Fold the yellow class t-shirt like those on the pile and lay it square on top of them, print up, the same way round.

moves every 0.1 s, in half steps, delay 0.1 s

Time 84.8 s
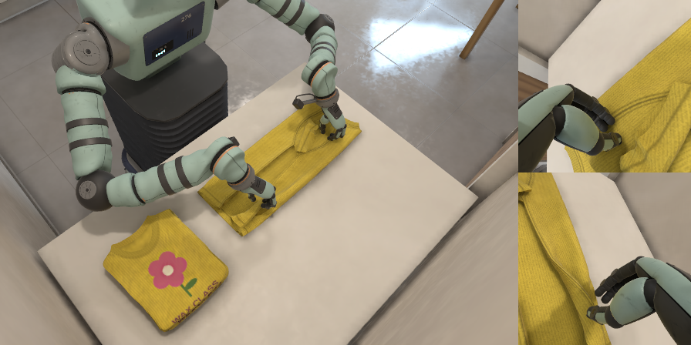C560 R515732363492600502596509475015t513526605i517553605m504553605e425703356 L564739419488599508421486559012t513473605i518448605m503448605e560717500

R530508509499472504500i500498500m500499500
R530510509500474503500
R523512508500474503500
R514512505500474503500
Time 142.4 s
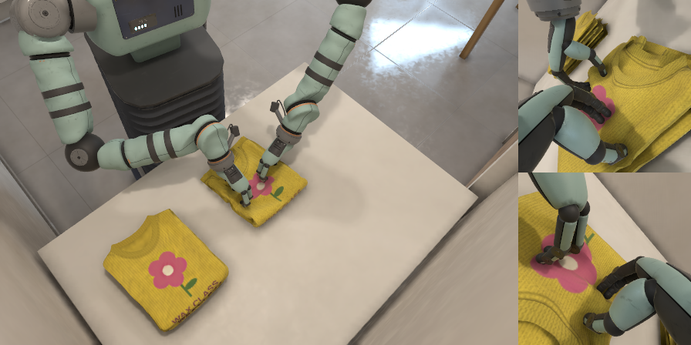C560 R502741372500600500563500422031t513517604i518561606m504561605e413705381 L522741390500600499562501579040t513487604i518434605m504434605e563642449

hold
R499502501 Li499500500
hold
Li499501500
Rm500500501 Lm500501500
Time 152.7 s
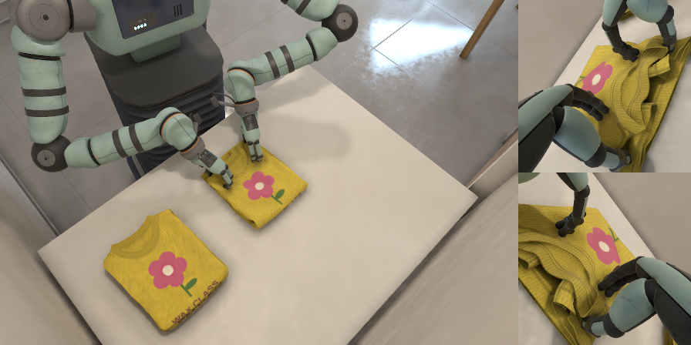C560 R488742384508600495584491446039t513513604i518564605m503565605e393708382 L509742406503600492464509593053t513494604i518428605m504429605e564678462

Rt499501501 L501502496496500499500t502469494i500518497m500510498
R499502501500500500500i500501500 Lt503468492i500521496m500512498
Ri500500501m500499500 L501500499499500499500t502479494m500511499
Rt500502500i500499500 L501500496499500499500t500493499i500509499m500508500
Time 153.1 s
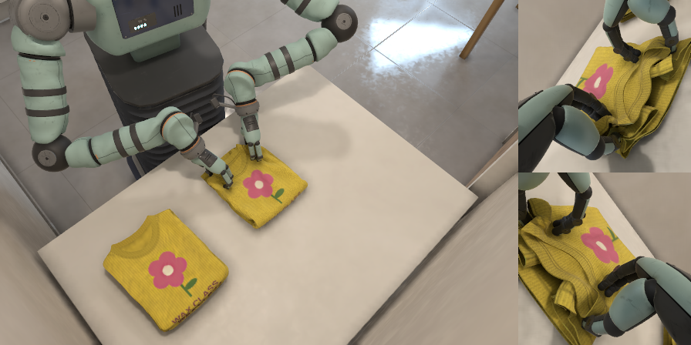C560 R488742384508600495583491446038t513513605i518564605m503565606e393708382 L509742405504599490464511593015t514468600i518443603m504438603e564678462

R501504499500500500500t501510498i500494499m500496499 L501500496497500497500t499502502i499505500
R503502497499500499500t501520495i500487497m500493498 L501500499t499503502i499503500m500502500
R503502497t502527492i499482496m500490498 L501502499497500500500t499507503i500499501m500500501
R501502499499500499500t502525491i499482495m500489498 L503502497497500500500t498512503i500495501m500497501
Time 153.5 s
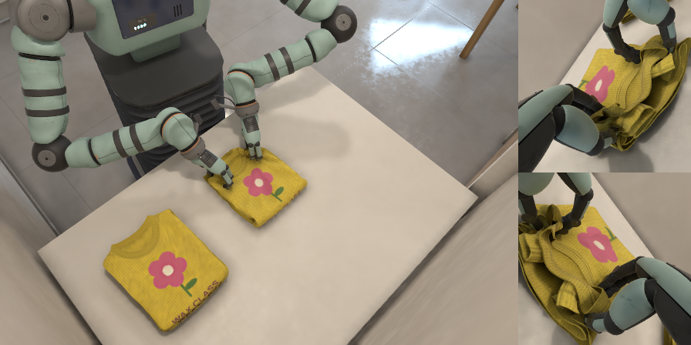C560 R489742383509599494583490446027t513521603i518559605m503562604e393708382 L510742404505599488464513593008t514467601i517447604m504444604e564679462

R503500500t502516494m500491498 L503500497497500497500i500496502m500499502
R501500499500500497500t501510497i500490497m500493499 L500500497497500497500t499510502i500496502
R501502499498500496500t501506499i500492498 L500502497496500499500t499505502i500497502m500499501
R503502497497500497500 L501502499496500499500t500501501i501500500m500501500
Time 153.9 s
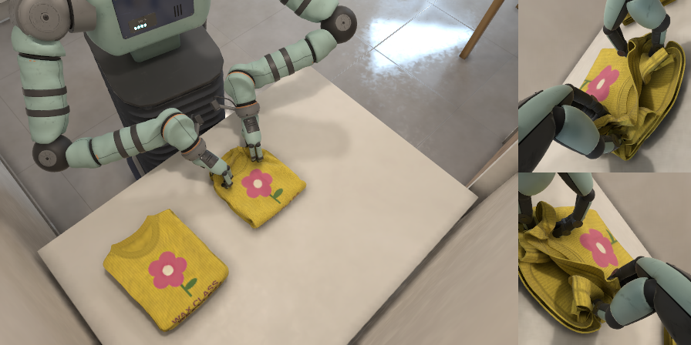C560 R490742383510599494583488446004t514535600i517551603m503553603e393708382 L510742403506599486465515592019t513475604i517444605m503443605e564679462

R504502498497500497500t500505499i500493498m500497500 L501502499496500499500t501493499i500504499m500503499
R504502498497500494500t500507498i500492498m500496500 L501502499494500497500t501486496i500510497m500506498
R503502497497500494500t500506498 L503502497494498497500t502481494i499512496m500507498
R503502497496500493500t501515493i499486495m501494498 L501500496494498497500t503477490i499516494m500509497
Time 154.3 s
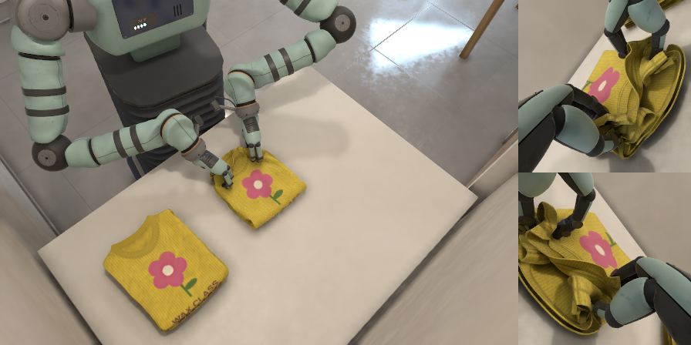C560 R490742382513599491583484446004t514534601i518550604m503551603e392709383 L510742402507598482465519592012t513471603i518447605m504445605e563680463

R503502497494500492500t502519491i499484493m501492497 L501500496496500499500t502479490i499516494m500508497
Rt502520490i499483493 Lt502479489i500516493m500508497
Lt502479489i500517493
R500502500499502499500t502520490 Lt502478489m501508497
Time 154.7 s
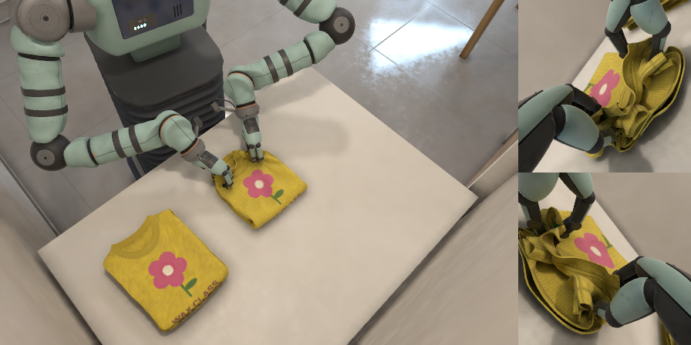C560 R491742382518598488582479447002t514535601i516550604m504549603e391709384 L511742401508597479465522591004t514465602i517449604m503449604e563681463

Ri502482492m500493497 L500502500i498518493
Rt503521490 L500502500m501509497
L500502500t502478488i500519492
R500504500m500492498 Lt503477488
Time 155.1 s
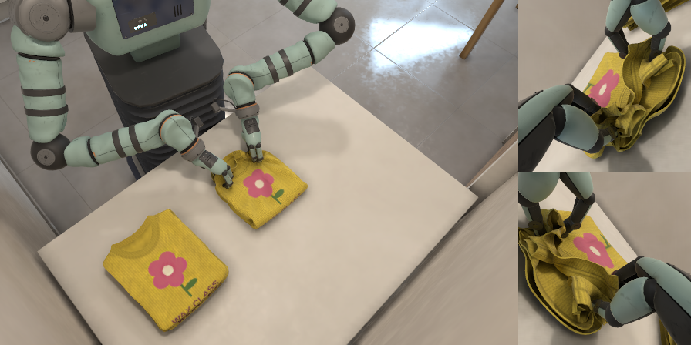C560 R491742382518598487582478447001t515535602i519549605m504549603e391710384 L511742401508597479465522591003t513465602i514449605m504449604e563681463

Rt501521489m500492497 L501502501
R500502500t501522489i496482492 L500502503500500500500t501476488m500509496
R500502500i496481492m500492497 L499504501
hold
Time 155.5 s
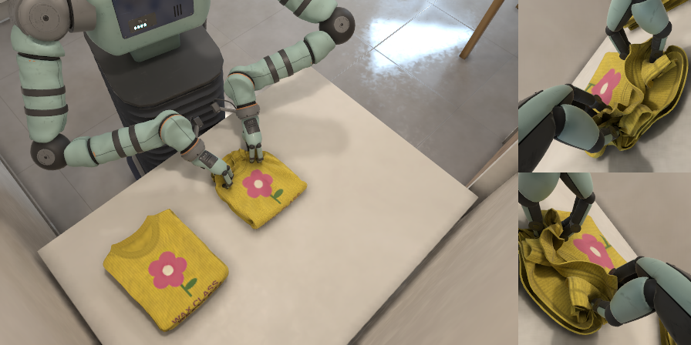C560 R491742382518598487582478447001t515535602i521549605m504548604e391710384 L511742401508597479465523591003t516466603i523451605m504450605e563681463

Ri493483492 L499502501
Rt502523488i495482491m501491496 Lt501475487
Ri496481491
Rt503523488
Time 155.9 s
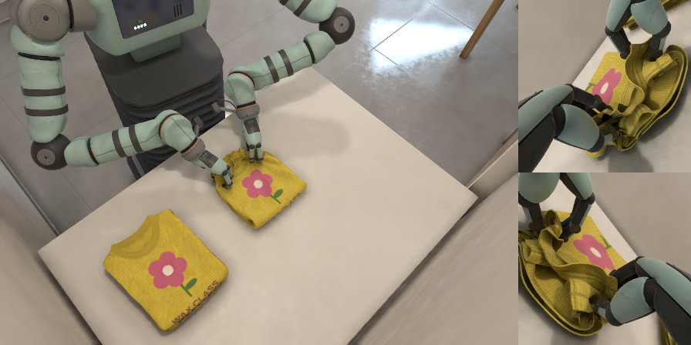C560 R491742382518597487582478447001t513535602i518549605m503547604e391710384 L511742401508597479465523591003t516466603i523451605m504450605e563681463

hold
hold
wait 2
R500492500 L500492500
R501482499 L500480500
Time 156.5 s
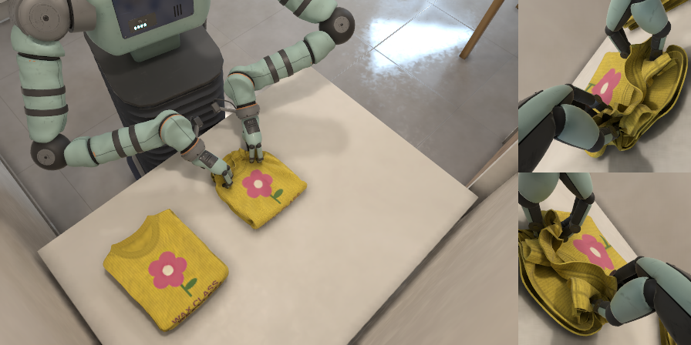C560 R491742382518598487582478447000t514535602i519549605m504547604e391710384 L511742401508597479465523591003t516466603i523451605m504450605e563681463

R503472497 L501472499
R503466497 L503466497
R503460497499500499500 L503460497497500497500m500510496
R504456496496500496500t503524488 L504456496496500496500e507478493
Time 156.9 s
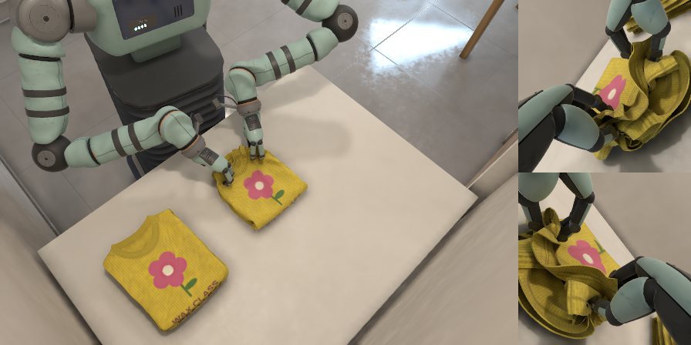C560 R492736381518598488582478447000t514535602i518548605m504547604e392709383 L512736400508597479465523591003t516466603i523451605m504450605e564679463

R508452491496500496500 L508454491496500496500e508472491
R512448487496500496500i498480491 L511450488496500496500e510470495
R514446485496500496500 L514446485496500496500e508466497
R514448485496500496500m500491496 L514446485496500496500i493518492
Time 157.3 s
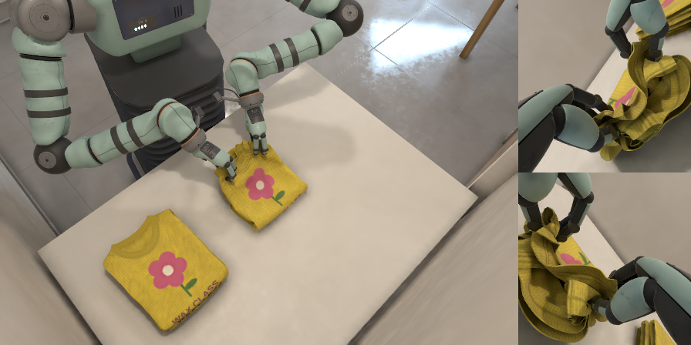C560 R494725378521596484581474447000t513535603i518549605m504547604e395707380 L514726398511596475465527590003t516466603i523451605m504450605e566673462

R508466491t503524487i499479490 L508466491
R501486499499500499500 L501488499499500499500
Lt501473486i492516493m500510495
hold
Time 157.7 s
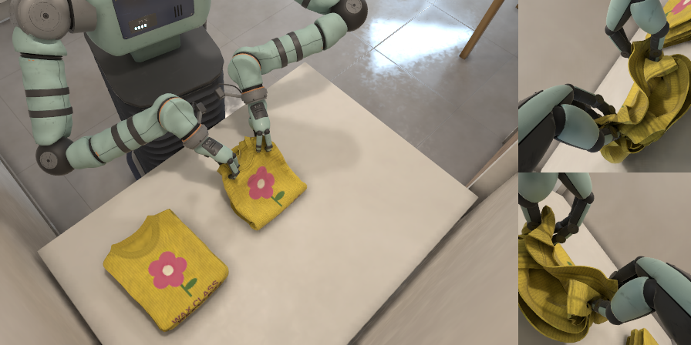C560 R496720376523596483581472448000t513535603i517548605m505547605e398705378 L516720396513596474466529589003t516467604i525453604m504450605e568669462

Lm500511495
hold
hold
Lt501472485
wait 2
Re502518518
Re506542544
Re509550561
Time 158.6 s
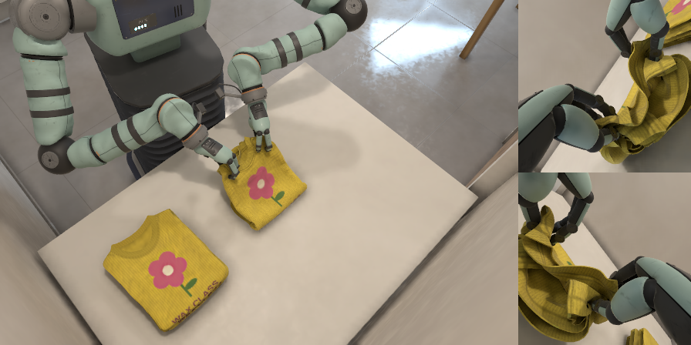C560 R496720376523596483581472448000t513535603i517548605m505547605e398706380 L516720396513596474466529589002t515467604i525454604m504451605e567669462

Re510538551
hold
hold
hold
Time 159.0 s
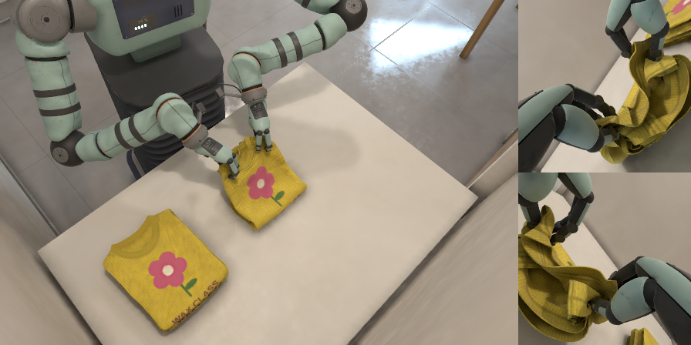C560 R496720376523596483581472448000t513535603i517548605m505547605e399714389 L516720396513596474466529589002t515467604i525454604m504451605e567669462

hold
R508468491497500497500 L508468488497500497500
R518438478494500495500 L518438475497500494500
R522428471494500495500 L522428468497500494500e508444491
R523428464496500496500 L523428464496500496500e507442493
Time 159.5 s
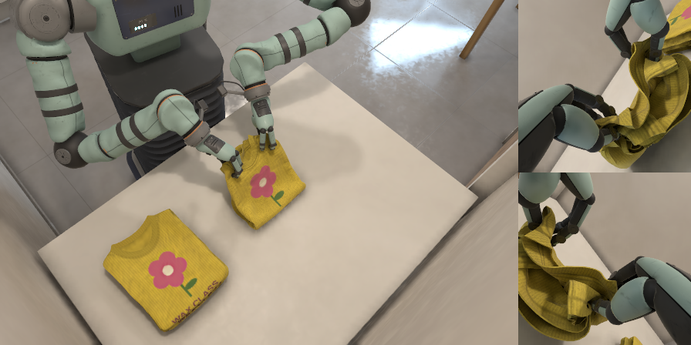C560 R499712373525595481580469449000t513535603i517549605m505547605e402712387 L519712392515595472466531589002t515467604i525454604m504451605e568665462

R523432461496500496500 L523432461496500496500e505450494
R520436461494500495500 L520436458494500495500e503456491
R511440459 L513440457494500495500e497466486
R503442453496500496500 L504442452496500496500
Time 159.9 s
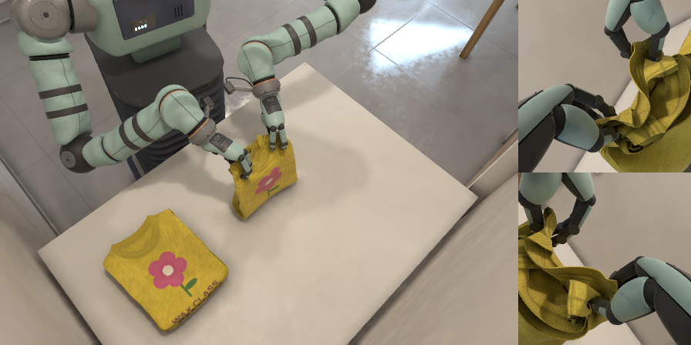C560 R504698364528593478579465450000t513535603i517549605m505547605e410705380 L524698383518593469468535588002t515467604i525454604m504451605e569654460

R494446445497500494500 L494446445497500497500
R485448437496500496500 L484448438496500496500
R478452433496502496500 L476452431496502496500
R472458430496502496500 L473458429496502496500
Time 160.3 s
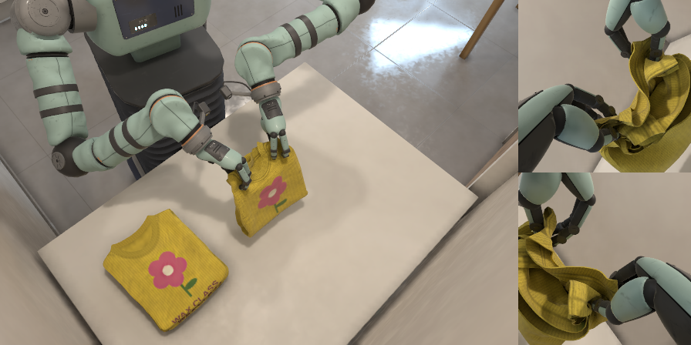C560 R502687351530592475578461451000t513535603i517549606m505547605e410697373 L522687370520592467468538587002t515467604i525454604m504451605e566648452

R471468429496500496500m499491495 L471468432496500496500
R469476430496500496500 L468476432494500497500e457492443
R465484432 L465484429
R462490429499500499500m501491496 L462490429497500497500
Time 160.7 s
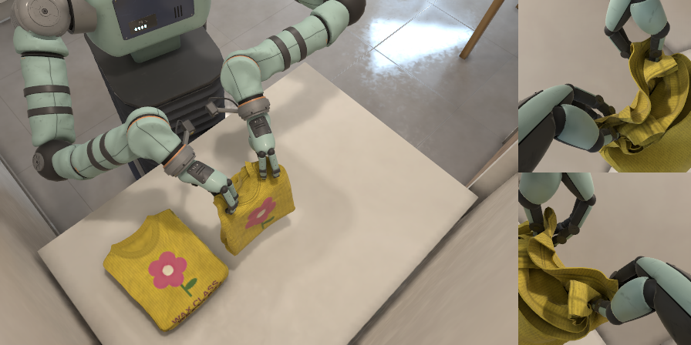C560 R496681335532591473577458452000t513535603i517549606m502546604e404692368 L516681354522591465469541586002t515467604i525454604m504451605e557646440

R458492425497500497500 L458492425497500497500
R452494422 L452496422
R449494420t504525487 L449496423496502499500e422504446
R448494421499500499500 L449494423e416500449
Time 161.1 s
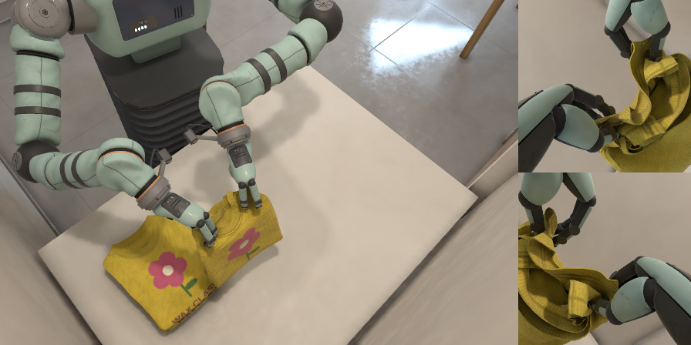C560 R486680317533590472577457452000t513535603i517549606m503546604e397688365 L506680336523591464470541586002t515467604i525454604m504451605e544646428

R451496427 L451496427497500497500e412502456
R457498432499502499500i499478490 L455498431497500497500
R464494442496502499500 L463496440
R472494454 L472496454496502499500
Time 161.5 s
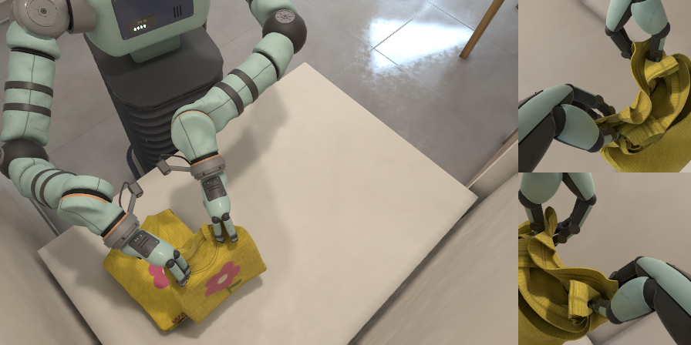C560 R476680301534590471576456452000t513536603i518549606m503546605e391683364 L496680320524590464470542585002t515467604i525454604m504451605e525646418

R485494475499500499500m501491495 L486496476
Rt503525486
L502498504
hold
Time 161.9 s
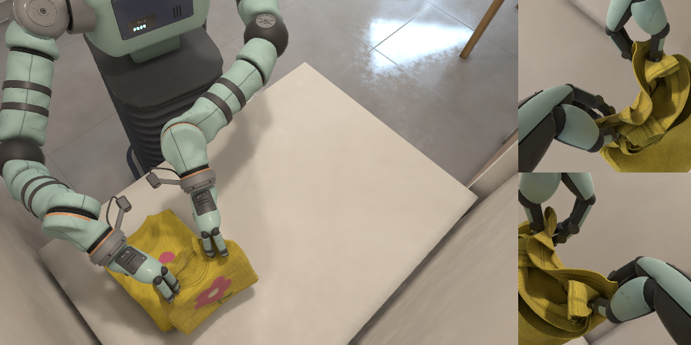C560 R473680295535589471576455453000t514536603i519548606m502544604e391682363 L493680315524589462471544585002t514467604i525454604m504451605e515647415

Rm502493496
hold
L500496506
hold
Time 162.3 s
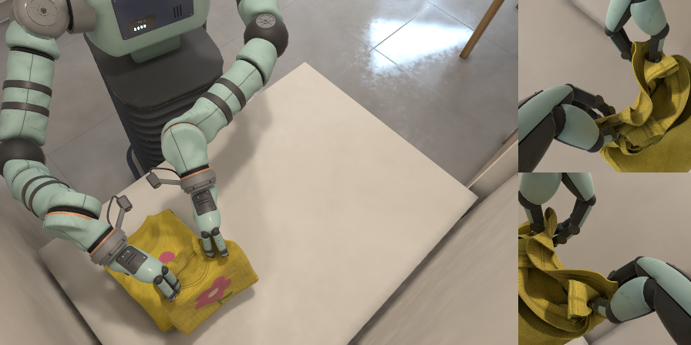C560 R473680295535589471576455453000t514535603i520548606m504544604e391682363 L493680314524589462471544585002t514467604i525454604m504451605e515647415

L502496507
hold
hold
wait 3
R497498494 L497502494
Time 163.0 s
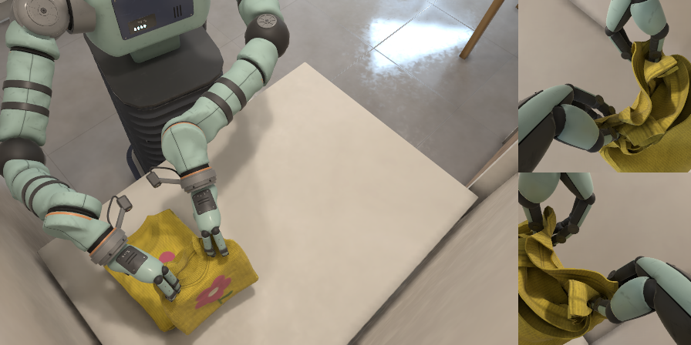C560 R473680295535589471576455453000t515535603i520548606m504544604e391682363 L493680315524589462471544585002t514467604i525454604m504451605e516647416

R492502485 L494506486
R491504481 L491510483
R491506483500500503500 L490510488
R493506490 L491510492499498501500
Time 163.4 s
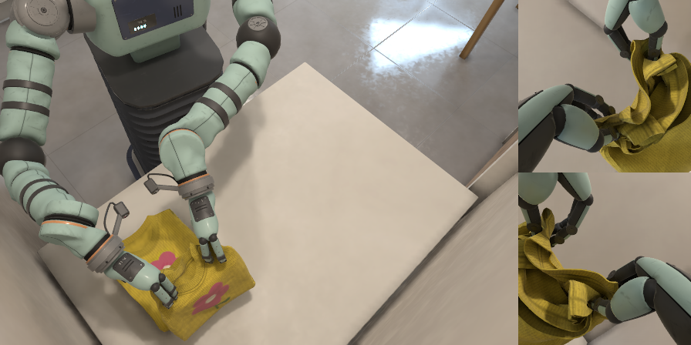C560 R472681292535589471576455453000t515535603i520548606m504544604e391681362 L492682312524589462471544585002t514467604i525454604m504451605e510648415

R493506493 L493510496
R493508496 L496512499
R496508499 L497512500e476504497
R494510503 L494514503e480500498
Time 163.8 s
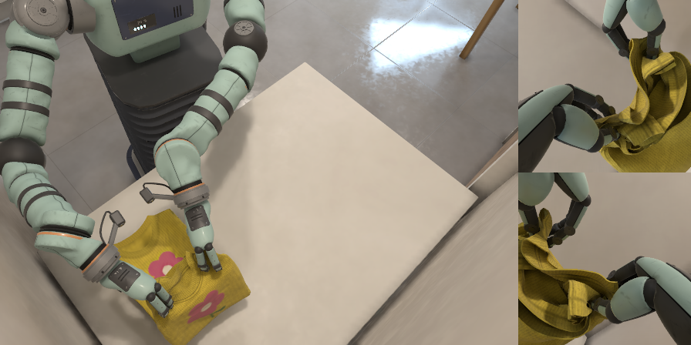C560 R470683290534590471576456453000t515535603i520548606m504544604e391681362 L490685309524589462470544585002t514467604i525454604m504451605e504650414

R493514507 L493512507
R491514513500500503500 L492512514501500501500
R488516516 L488516519
R485518519501500501500 L487516520
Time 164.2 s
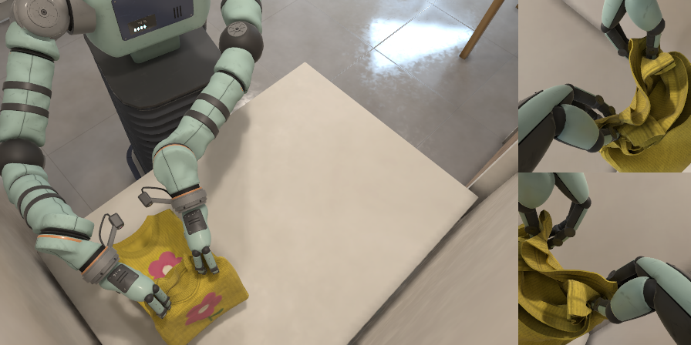C560 R468687290533590471577456453000t515535603i520548606m504544604e389683363 L488689310524590463469543585002t514467604i525454604m504451605e503651414

R482516522 L485516522501500501500
R480516525501500501500 L482516525503500503500
R477516528503500503500 L480516528503500503500
R473516532504500504500e477516516 L476514532503500503500
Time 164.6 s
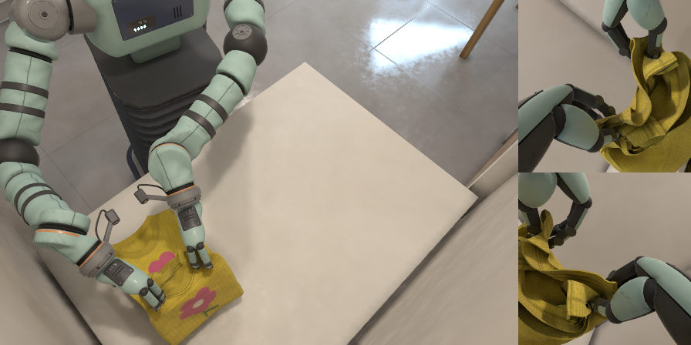C560 R464692294532590472577458452000t515535603i520548606m504544604e384687366 L484693313523590464469542585002t514467604i525454604m504451605e505652414

R470516535504500504500 L473514535504500504500
R469516536503500503500 L472514536
R467516538503498503500 L469516536503500503500e503504500
R469516536504498504500 L470518535504500504500
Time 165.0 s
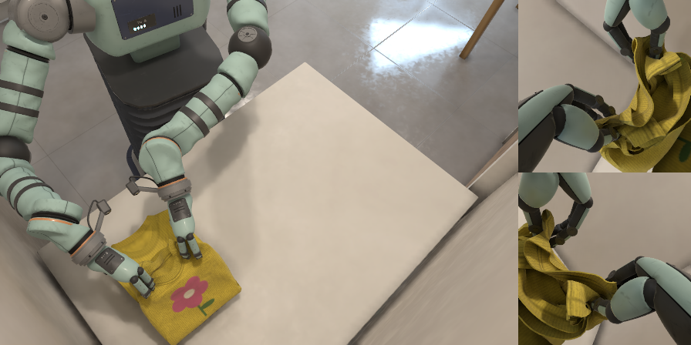C560 R458696301530592474578461451000t514535603i520548606m504544604e377690370 L478697320521592466468540586002t514467604i525454604m504451605e507654415

R471520534504500504500 L473518532504500504500
R476520529504500504500 L477518528504502504500
R477522528504500504500 L480522528504502504500
R478524526504500504500 L481526526504500504500
